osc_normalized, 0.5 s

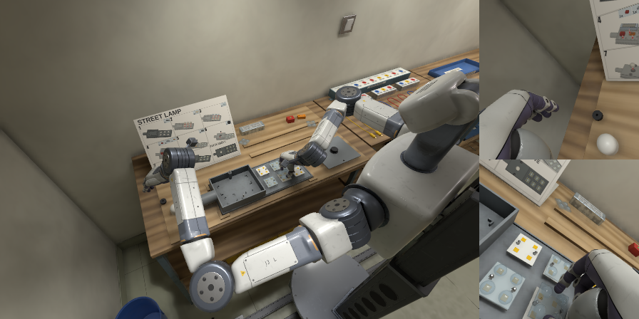R 422 46 66, 2 5 -100, 98 -22 1, 18, tips 15 24 124, 16 69 125, 7 45 63, -10 43 56, -22 41 51. L 542 513 201, 0 0 -100, -83 -55 0, 96, tips 15 12 123, 21 -106 124, 4 -106 125, -13 -107 122, -28 -104 102. Base. Camera -17 581 854, 57 -39 -72, -59 -80 -4

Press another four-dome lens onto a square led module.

[-0.003, 0.004, -0.072, -0.001, 0.003, 0.006, 0.94, 0.000, 0.000, 0.000, 0.000, 0.000, 0.000, 0.000, 0.000, 0.000, 0.000, 0.000, 0.000, 0.000, 0.000, 0.000, 0.000, 0.000, 0.000, 0.000, 0.000, 0.000, -1.00, 0.000, 0.000, 0.000, 0.000, 0.000, 0.000, 0.000, 0.000, 0.000, 0.000, 0.000, 0.000, 0.000, 0.000, 0.000, 0.000, 0.000, 0.000]
